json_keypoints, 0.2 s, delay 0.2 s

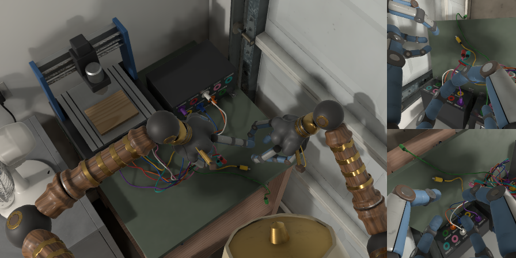R 673 -121 985, 13 54 -83, 61 62 50, 62, tips 0 -41 179, 41 0 179, 0 41 179, -40 0 179. L 656 41 1079, 26 -45 -86, -91 17 -37, 0, tips 0 14 162, 123 0 175, 0 -2 162, -116 0 177. Base. Camera 4 114 2301, 50 -2 -87, -9 -100 -3
{"right": {"points": [656.9, -185.4, 1084.6, 648.4, -145.9, 964.5, 697.8, -95.4, 1005.2], "thumb": [0.0, -40.5, 179.4], "index": [40.8, 0.1, 179.0], "middle": [0.1, 40.7, 179.0], "ring": [-40.4, 0.1, 179.1]}, "left": {"points": [625.0, 95.2, 1182.0, 646.8, 43.1, 1075.6, 665.1, 39.7, 1082.9], "thumb": [0.0, 14.2, 162.1], "index": [122.7, -0.1, 174.9], "middle": [0.0, -2.3, 162.2], "ring": [-115.6, -0.2, 176.9]}, "base": [0.0, 0.0, 0.000]}

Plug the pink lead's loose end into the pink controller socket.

{"right": {"points": [660.9, -172.7, 1070.1, 633.5, -103.1, 967.7, 692.9, -65.6, 1010.2], "thumb": [0.0, -39.7, 178.7], "index": [40.8, 0.1, 178.9], "middle": [0.1, 41.2, 179.4], "ring": [-40.6, 0.2, 179.2]}, "left": {"points": [625.3, 95.9, 1182.4, 647.1, 43.6, 1076.1, 665.4, 40.2, 1083.4], "thumb": [0.0, 7.2, 156.9], "index": [129.0, 0.0, 170.1], "middle": [0.0, 7.4, 153.9]}, "base": [0.1, 0.0, 0.000]}
